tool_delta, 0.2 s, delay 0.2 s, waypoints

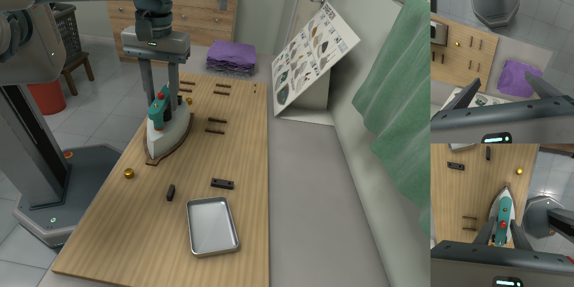R -108 328 491, 0 100 0, -99 0 16, 46. L 17 186 908, 0 100 0, -28 0 96, 128. Base. Camera 448, 4 68 73, 100 -6 0

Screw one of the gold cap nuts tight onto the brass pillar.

R500501492500500501500 L501501499500500500500 B500500500
